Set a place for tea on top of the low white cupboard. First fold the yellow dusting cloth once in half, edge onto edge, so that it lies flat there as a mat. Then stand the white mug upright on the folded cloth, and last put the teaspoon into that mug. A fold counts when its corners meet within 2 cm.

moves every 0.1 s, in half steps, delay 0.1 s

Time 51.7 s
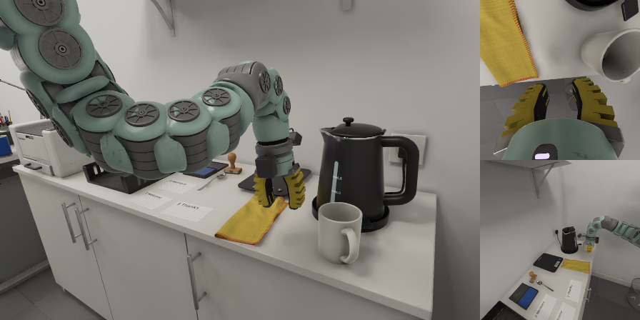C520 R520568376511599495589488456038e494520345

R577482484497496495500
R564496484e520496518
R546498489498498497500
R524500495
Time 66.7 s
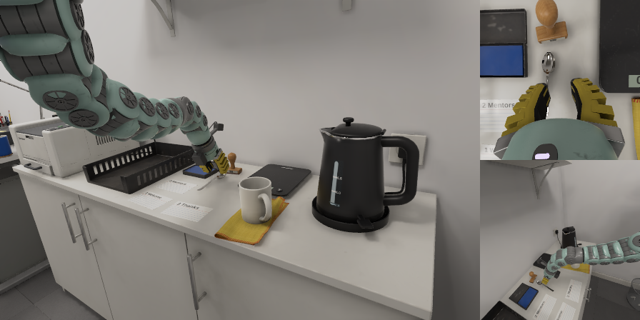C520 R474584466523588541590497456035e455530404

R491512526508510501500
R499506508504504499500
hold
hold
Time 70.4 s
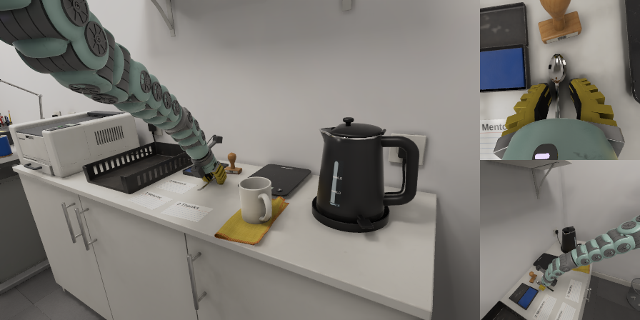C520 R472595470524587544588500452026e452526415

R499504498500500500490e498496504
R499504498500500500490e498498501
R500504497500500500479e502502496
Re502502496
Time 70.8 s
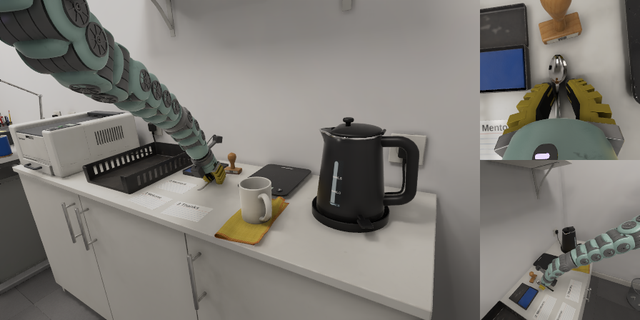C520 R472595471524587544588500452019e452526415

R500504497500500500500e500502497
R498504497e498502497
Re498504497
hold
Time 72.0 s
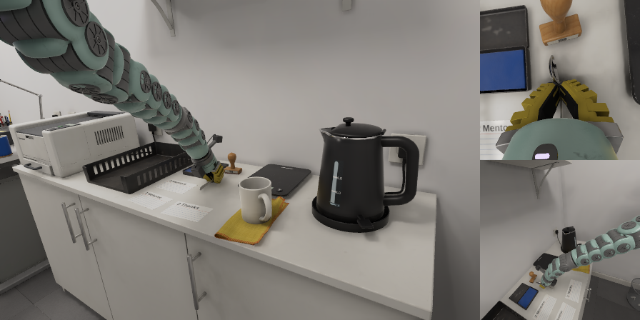C520 R472595471524586544588500452000e452526415

R500504493e505518487
Re504510492
R499506496
hold
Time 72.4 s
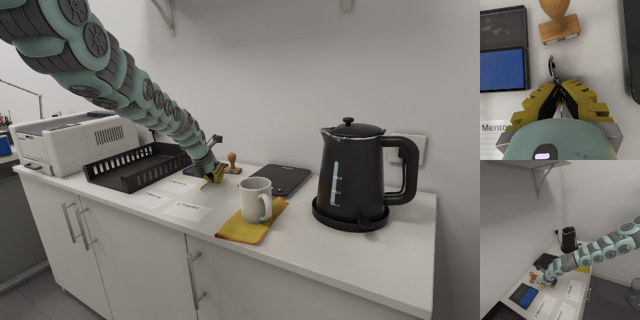C520 R472595470524586544588500452000e453529412

hold
hold
R500494493
R503480490496500501500
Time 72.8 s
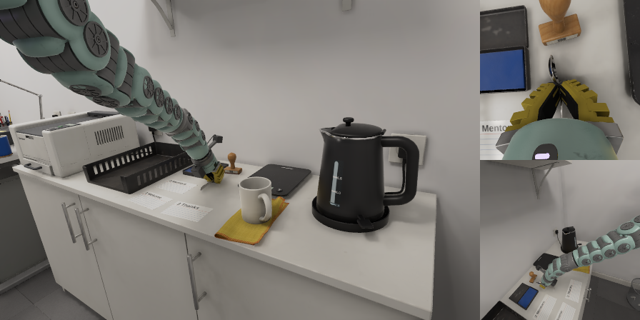C520 R472595471524586545588500452000e453528413

R505470489497500502500
R506458491495500503500
R510446483492500506500
R517436468486500508500
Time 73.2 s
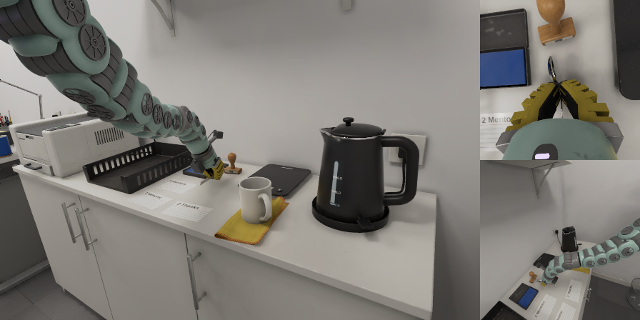C520 R473588468522588541588500452000e453532407

R520432456478500511500
R524430448473500514500
R527432444470498516500
R529432440468500518500
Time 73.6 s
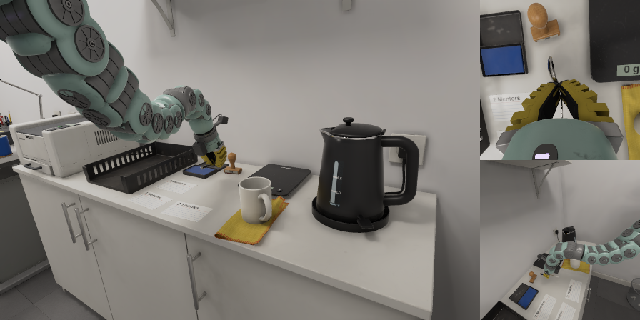C520 R476576460516594530588500452000e456529405

R529432440467500516500
R522448452475500513500e525454514
R517468468481500508500
R509482479487500507500
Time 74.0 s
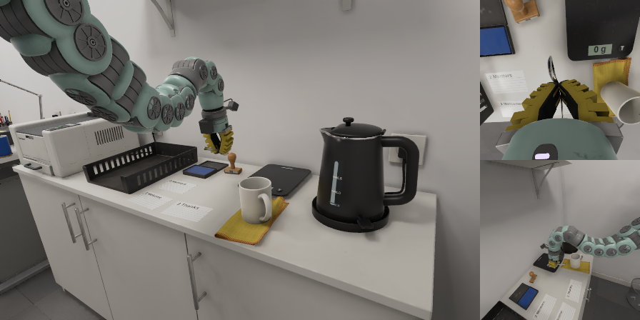C520 R482562448505599510588501452000e463518407

R509484481491500504500
R510482483492500503500
R509484481492500503500
R509484481492500503500
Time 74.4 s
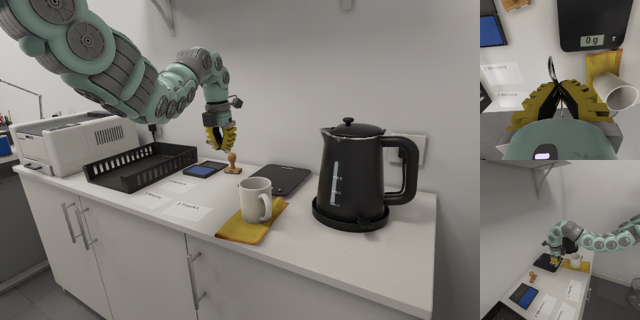C520 R484559444502600503588500452000e465513407

R512484479492500506500
R517482466486500508500
R526480447481500511500
R530482432477500512500
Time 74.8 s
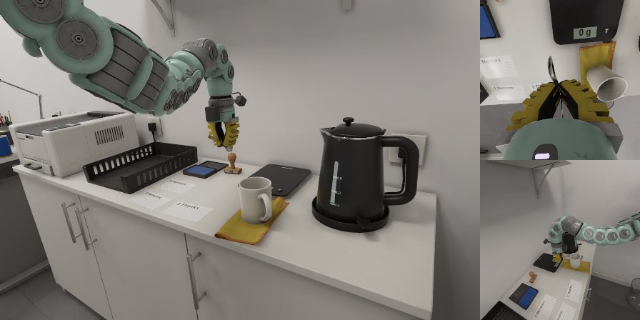C520 R486555438497600495588500452000e473505403

R535488421475500513500
R534494417474500516500
R536496416474502516500
R535496418474502516500
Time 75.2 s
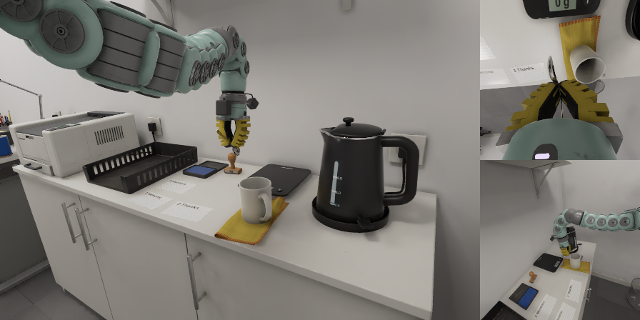C520 R492553425490598481588500453000e484498397

R535496421474502516500e554466476
R530496429478500513500
R524494441483500510500
R515496462487500507500
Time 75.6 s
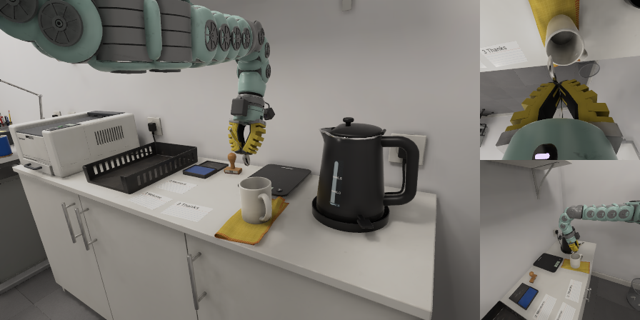C520 R500552407480591463588500452000e497492390

R506500484
hold
R498500501500500500500
hold
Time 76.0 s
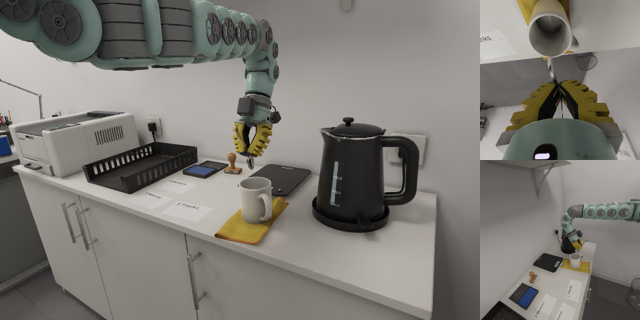C520 R502552404478589459588500452000e498492390

R502510503
R506528508e506478525
R508544514502500499500e507482534
R510548517e504498537
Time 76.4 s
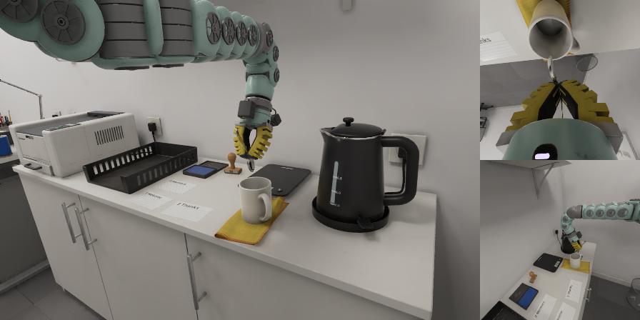C520 R502556404477588459588500452000e499490394

R506550518504500499500e501524526
R505546514
R504538509e498532514
R505528507e497522512
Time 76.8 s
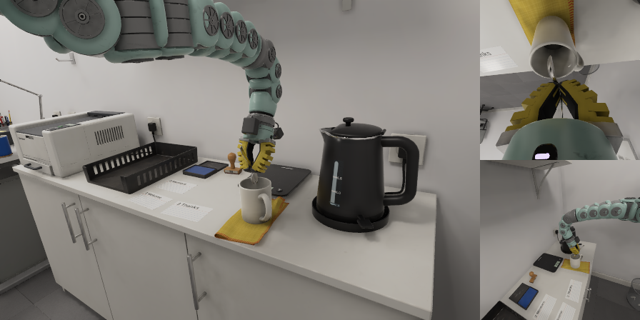C520 R503566407477589460588501452000e498497399

R502518506e494512509
R502508503
hold
hold
